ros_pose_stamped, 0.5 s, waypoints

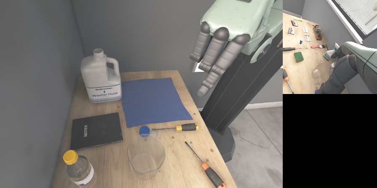R 702 -136 410, 0 0 -100, 100 0 0, 81, tips 20 -13 147, 20 121 150, 8 52 96, -13 49 82. Camera 999 -117 594, -58 -39 -72, -60 80 5
pose: {position: {x: 0.7019, y: -0.1360, z: 0.4103}, orientation: {x: 0.707, y: 0.707, z: 0.000, w: 0.000}}
gripper: {position: 0.0805}
thumb: {thumb_x: 0.0195, thumb_y: -0.0130, thumb_z: 0.1475}
index: {index_x: 0.0199, index_y: 0.1207, index_z: 0.1498}
middle: {middle_x: 0.0077, middle_y: 0.0525, middle_z: 0.0956}
ring: {ring_x: -0.0132, ring_y: 0.0487, ring_z: 0.0819}

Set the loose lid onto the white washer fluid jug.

pose: {position: {x: 0.6969, y: -0.1418, z: 0.3772}, orientation: {x: 0.735, y: 0.677, z: 0.032, w: -0.003}}
gripper: {position: 0.0676}
thumb: {thumb_x: 0.0195, thumb_y: -0.0026, thumb_z: 0.1486}
index: {index_x: 0.0199, index_y: 0.1112, index_z: 0.1499}
middle: {middle_x: 0.0077, middle_y: 0.0525, middle_z: 0.0896}
ring: {ring_x: -0.0131, ring_y: 0.0487, ring_z: 0.0800}
